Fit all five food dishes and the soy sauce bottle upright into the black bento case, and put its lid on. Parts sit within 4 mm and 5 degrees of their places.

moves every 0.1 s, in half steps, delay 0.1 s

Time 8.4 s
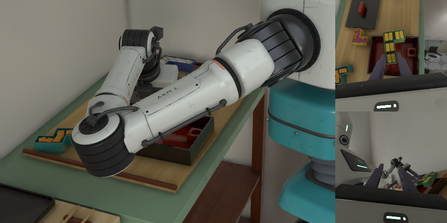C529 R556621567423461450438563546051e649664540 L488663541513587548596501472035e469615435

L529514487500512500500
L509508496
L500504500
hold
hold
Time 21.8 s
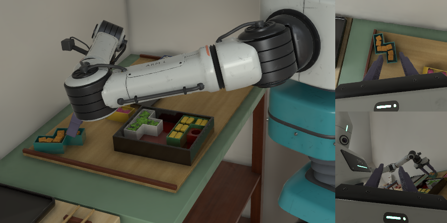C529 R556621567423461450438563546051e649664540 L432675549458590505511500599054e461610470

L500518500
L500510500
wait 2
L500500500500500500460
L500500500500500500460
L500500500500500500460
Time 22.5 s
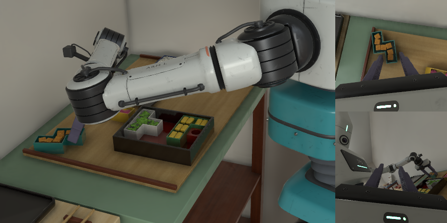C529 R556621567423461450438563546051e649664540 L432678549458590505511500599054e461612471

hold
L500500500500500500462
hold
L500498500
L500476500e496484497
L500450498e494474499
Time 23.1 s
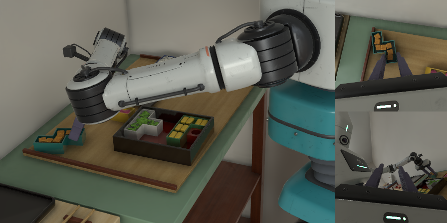C529 R556621567423461450438563546051e649664540 L432678549458590504511500599035e461612471

L524430494500504500500e494470491
L556428493500508500500e494472487
L588448489500514500500
L611476483500518500500
L624494481498522500500
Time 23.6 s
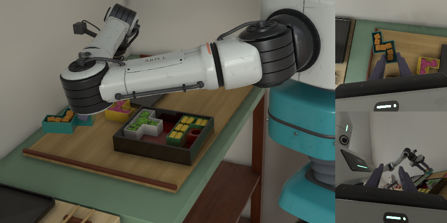C529 R556621567423461450438563546051e649664540 L443663547458590508517499599035e460605468

L626500480498524498500
L626504482498522498500
L620506481498518500500
L599512485498512500500e503512537
L569518489500506498500e502502529
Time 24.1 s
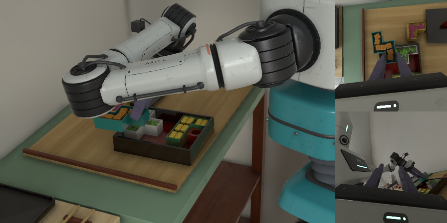C529 R556621567423461450438563546051e649664540 L476662542460590516536500593035e460608470

L538516495500504498500e501496516
L515510499e498490508
Le499490504
hold
hold
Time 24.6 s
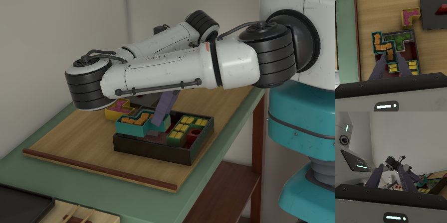C529 R556621567423461450438563546051e649664540 L486666541461591517540500592035e460607475

hold
L500504500
L500508500498498502500
L500514500
L500518500500500500500
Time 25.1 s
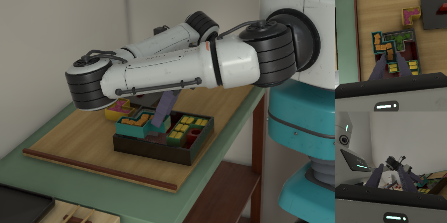C529 R556621567423461450438563546051e649664540 L486667541461591516539500592035e461608475

L500526498
L500530498
L500530500
L500526500
L500518498
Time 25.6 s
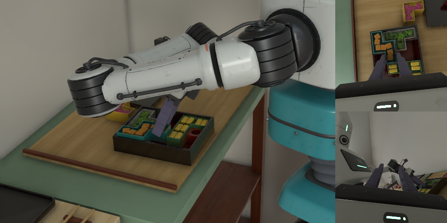C529 R556621567423461450438563546051e649664540 L486674541461591516539500592035e461611474

L500510500
hold
hold
hold
L500502500500500500519
hold
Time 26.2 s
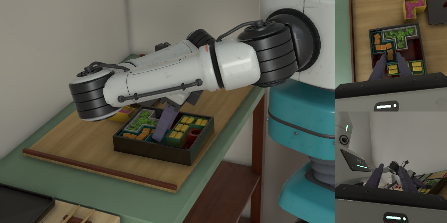C529 R556621567423461450438563546051e649664540 L486676541461590516539500592035e462613474

hold
hold
hold
hold
L500486500
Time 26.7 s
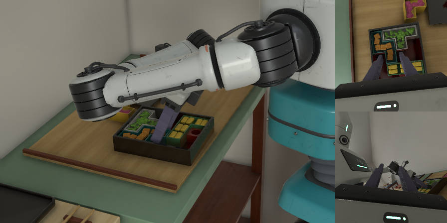C529 R556621567423461450438563546051e649664540 L486677541461591516539500592054e462613474

L498462500
L487452516501484494500
L465462544503456486500e501480537
L452480560501434482500e504476554
L452492560501424484500e510476565
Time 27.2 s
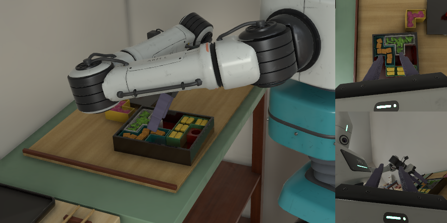C529 R556621566423461450438563546051e649664540 L482669545463592511524498597054e461609478

L457496553500422488500e512474563
L460500547500422492500e518476567
L460500547499422496500e525482572
L458502549496422499500e531480573
L458502549495430503500e538480579
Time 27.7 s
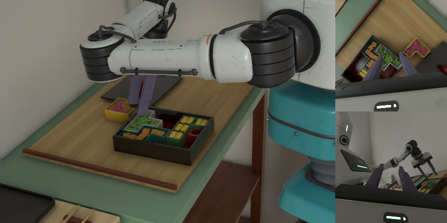C529 R556621567423461450438563546051e649664540 L470668559475596487452500588054e465603496

L460502547495440505500e544492576
L463504546495448507500
L466512540495462507500
L470520537497476506500
L479520524499488504500
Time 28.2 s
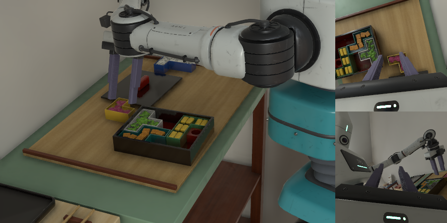C529 R556621567423461450438563546051e649664540 L460669572484594469413502549054e479601518

L490514510
hold
hold
hold
L498500500500500500530
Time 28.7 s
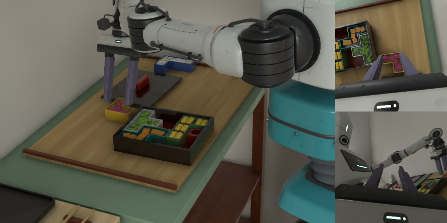C529 R556621567423461450438563546051e649664540 L457672575485593468410501544054e485602524

hold
hold
hold
hold
hold
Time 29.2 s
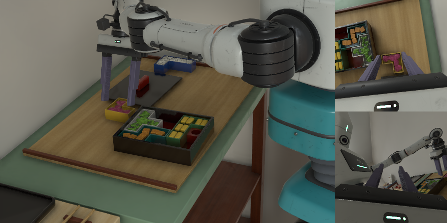C529 R556621567423461450438563546051e649664540 L457672575485593468410501544080e485602524

L500504500
L498512498502500502500
L498518498
L498518498
L500516500
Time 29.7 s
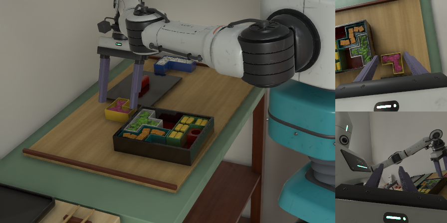C529 R556621567423461450438563546051e649664540 L457674575484593468410499544084e484603523

L500512500
L500508500
hold
hold
L500500500500500500460
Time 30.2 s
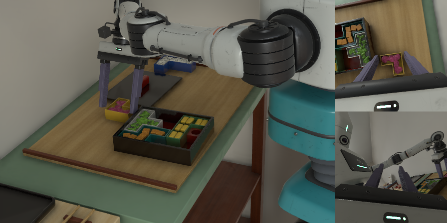C529 R556621567423461450438563546051e649664540 L457677574484593468410500544084e485604523

L500500500500500500460
L500500500500500500460
L500500500500500500460
L500498500500500500490
L500482500500500500490
L500456500500500500490
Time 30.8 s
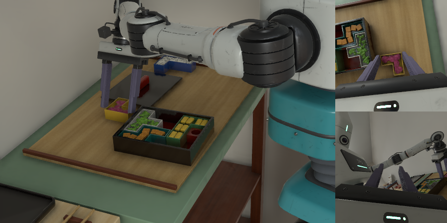C529 R556621567423461450438563546051e649664540 L457677574484593468410500544073e484604523

L504440499500516500500
L509438496500540500500
L514450491500560500500
L519472487500572500500
L523488488498578500500
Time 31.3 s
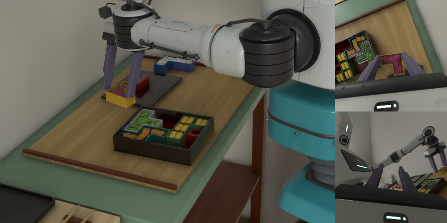C529 R556621567423461450438563546051e649664540 L459663574475593474426499567073e477597516

L524494490498580500500
L524496492498582500500
L524496494498582498500
L524496494498580498500
L524498494500580500500
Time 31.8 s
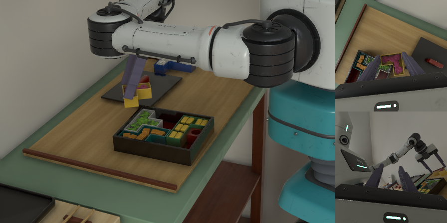C529 R556621567423461450438563546051e649664540 L465661571464593498494499600073e467594501

L524500494500580500500
L525500495498580500500
L528500493498580500500
L530500492500580498500
L530500492500582498500
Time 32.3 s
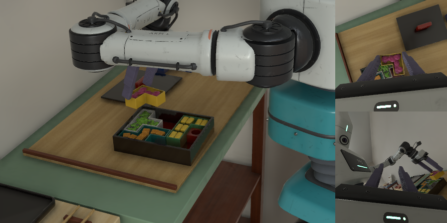C529 R556621567423461450438563546051e649664540 L472661570472593523565500576073e461594485

L531500490500582500500e492498449
L533500488498582500500e494496458
L535500487498582500500e495500462
L538502483500580500500
L541504479500578500500
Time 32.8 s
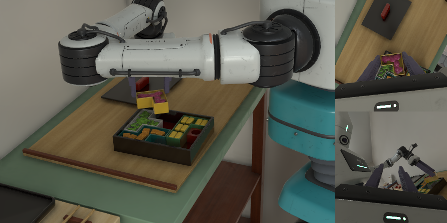C529 R556621567423461450438563546051e649664540 L481661567497593536600500508073e459594472

L539508479500562500500
L532514480500540500500
L523514486500520500500
L509510494
hold
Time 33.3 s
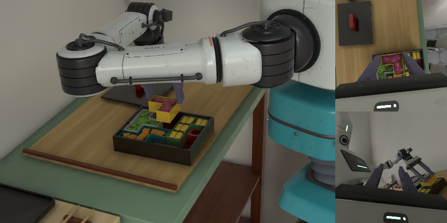C529 R556621567423461450438563546051e649664540 L490663562514593534592500461073e459597467

L500502500
hold
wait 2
L500504500498502500500
L500508500
L500514500
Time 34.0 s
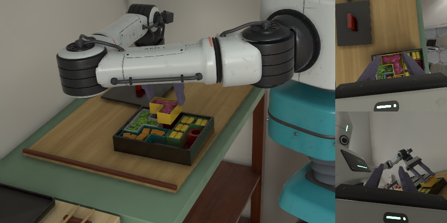C529 R556621567423461450438563546051e649664540 L490664562514593533592500460073e459597468

L500518500
L500522500
L500524500
L500524500
L500522500
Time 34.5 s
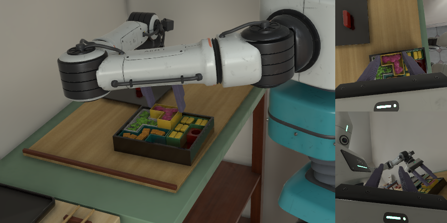C529 R556621567423461450438563546051e649664540 L490670562514594532592500460073e459600468

L502516500
L502508500
hold
L500500498
hold
hold
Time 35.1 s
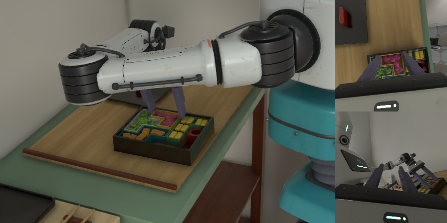C529 R556621567423461450438563546051e649664540 L490673562514593532592500460073e459602468

L500500500500500500540
L500500500500500500540
L500500500500500500540
L500500500500500500540
L500500500500500500523
hold
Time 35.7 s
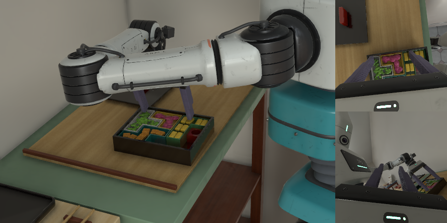C529 R556621567423461450438563546051e649664540 L490673562514593533592500460124e459602468

L498498502
L492480511500498500500
L479464524502496500500
L452466556506490501500e501482529
L431482582506484499500
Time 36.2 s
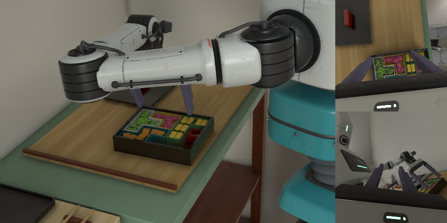C529 R556621567423461450438563546051e649664540 L488669564514593533592500461128e459600470

L420492596506480499500
L415496600508478500500
L415498600513476498500
L416498598513476498500
L416498598510478500500
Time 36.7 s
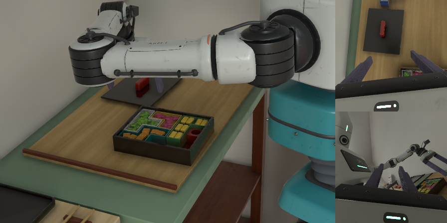C529 R556621567423461450438563546051e649664540 L467667589509591542598500479128e462601486

L421498593510482500500
L437500573508488502500
L455500550504492501500
L476500528
hold
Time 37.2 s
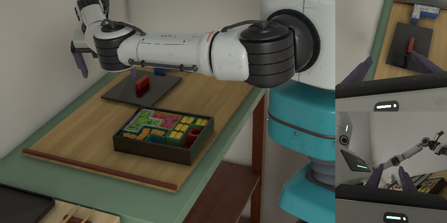C529 R556621567423461450438563546051e649664540 L449666610504588548600499492128e471603507

hold
hold
hold
B500500499
B500500491
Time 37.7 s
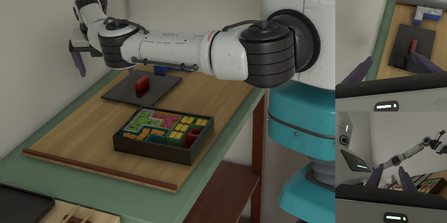C529 R556621567423461450438563546051e649664540 L448666611503587548600500493128e472603508

B500500476
L502500502 B500500460
B500500447
R502500500 L502500502 B500500438
R502500500 L502500502 B500500433
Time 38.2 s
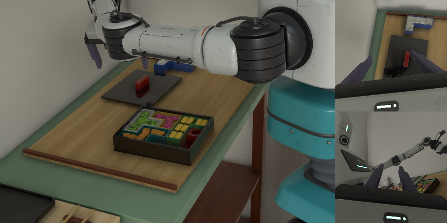C529 R564621570418461459443563553051e653664533 L461666626509587548598500482128e473603521

B500500433
B500500439
B500500449
B500500462
L498500498 B500500477
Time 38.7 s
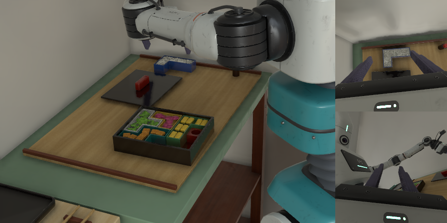C529 R581621573410461479457563565051e658664516 L494666653520588544591500459128e481603548

R498500500 L496500497
hold
hold
L500500500
R500500500
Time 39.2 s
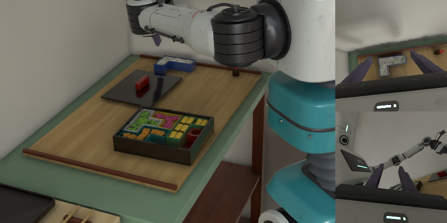C529 R583621573410461483460563566051e659664513 L499667656521587543590500456128e483603551

hold
hold
L498528498
L497554495500502500500
L497546495
L498522498
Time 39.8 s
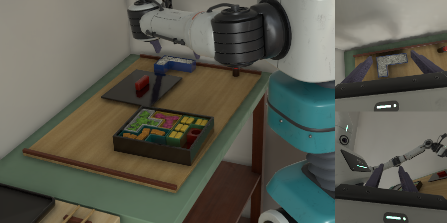C529 R583621573410461483460563566051e659664513 L499674655522588543589500455128e483606551

L500510500
L500510500
hold
hold
hold
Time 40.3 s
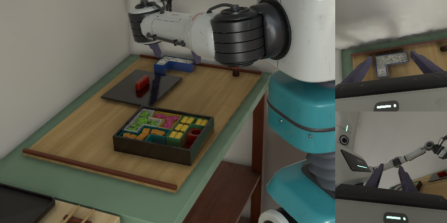C529 R583621573410461483460563566051e659664513 L499676655522587543589500455128e484608551

L500500500500500500460
L500500500500500500460
L500500500500500500460
L500500500500500500460
L500500500500500500490
L500500500500500500490
L500484500500500500490
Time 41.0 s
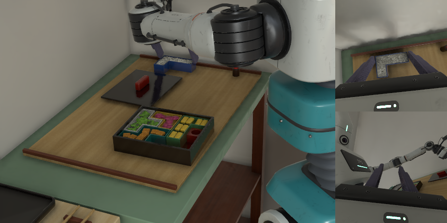C529 R583621573410461483460563566051e659664513 L499676655522587543589500455112e484608551

L500454500
L500432480500510500500
L501426443500528500500
L502444409500548500500
L501470382500568498500
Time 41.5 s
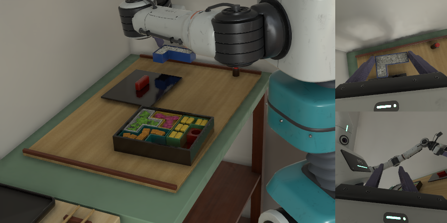C529 R583621573410461483460563566051e659664513 L499664650525588541585500447112e476603547

L503492370498580498500
L503498372498586500500
L501500378498588500500
L500502384498588500500
L498500387498588500500
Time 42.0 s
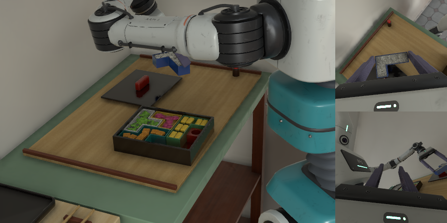C529 R583621573410461483460563566051e659664513 L499660617546588514528501404111e463604532

L495500391498588500500
L492500393498588500500
L492500395498588500500
L490500396498588502500e492488488
L488500396498588502500e488464487
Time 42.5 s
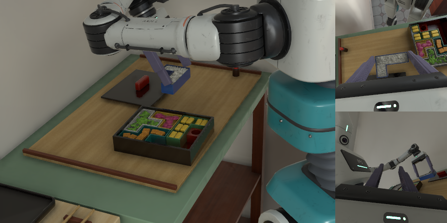C529 R583621573410461483460563566051e659664513 L498660587542588476449501414111e461604529

L486498395498588500500e482446476
L484498393498586500500e481446474
L483500389498586500500e482456466
L482500382498586500500e480470457
L483500378498582500500e479470449
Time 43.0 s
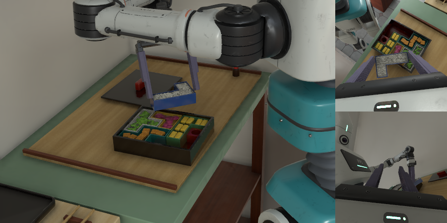C529 R583621573410461483460563566051e659664513 L495660558510588453402499479111e457592522

L483502377498574498500e478478437
L487508389496558497500e481494439
L492514417496536499500
L495514450498516500500
L498510477498506500500
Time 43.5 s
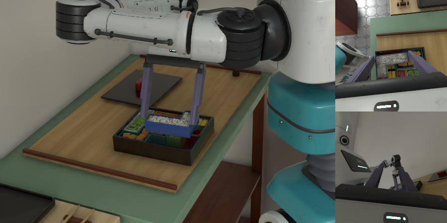C529 R583621573410461482460563566051e659665513 L491662529482588456407499537111e451589506

L501506494
hold
hold
hold
L498504502
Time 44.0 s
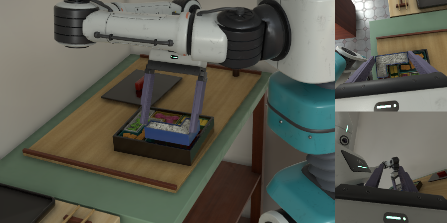C529 R583621573410461483460563567051e659665513 L491664526481587455408500539111e451590505

L498508502500500498500
L498514500
L500518500
L500526500
L500530500
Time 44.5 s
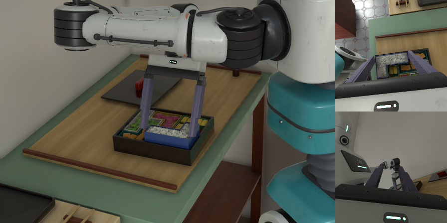C529 R583621573410461483460563566051e659665513 L491667526481588456408500539111e451591505

L500524500
L500512500
hold
hold
hold
L500500502500500500516
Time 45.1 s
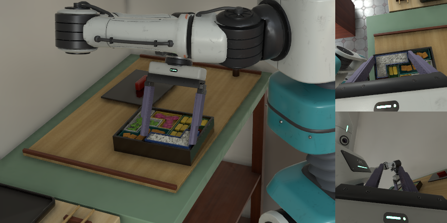C529 R583621573410461483460563566051e659665513 L490672526481588456408500539111e451593505

hold
hold
hold
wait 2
L506492509504496503500
L513476525507486505500
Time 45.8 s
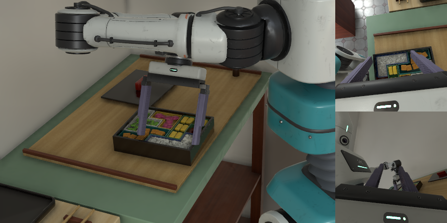C529 R583621573410461483460563566051e659665513 L490672526481588456408500539127e451593506

L526472554516470511500
L540482585527450518500
L548494599533434521500e526484566
L547500595535428519500
L542502586536426515500
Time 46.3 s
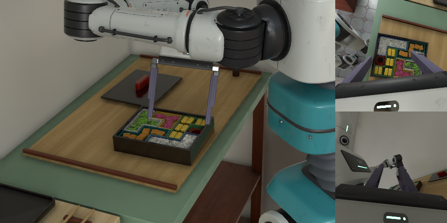C529 R583621573410461483460563566051e659665513 L499667543484593466401484503127e455590517

L539502581534426513500
L535502580533424508500
L536502576533424507500
L535502572534422503500e516494523
L535502572533422500500
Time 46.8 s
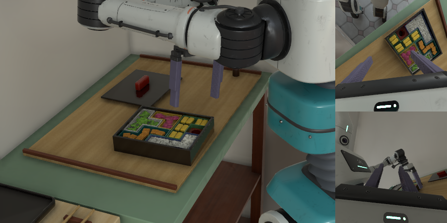C529 R583621573410461483460563566051e659665513 L509667566489598487428483433127e460589527

L533500572531422496500
L533500572530422492500
L533500570529422489500
L535500570527424485500
L535498572528424481500
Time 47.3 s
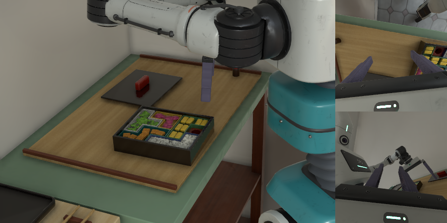C529 R583621573410461483460563566051e659664513 L518668586494599509494509401127e464590534

L533500572527424479500
L534498574525424476500
L538498579524424472500
L541498583523426468500e524522525
L540498585523428466500
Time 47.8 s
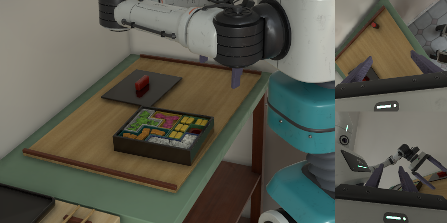C529 R583621573410461483460563566051e659664513 L528667606500595530564523427127e469596540

L545498592521430463500
L549502601519432463500
L545508592516446469500
L533518570512468480500
L520518543508486489500
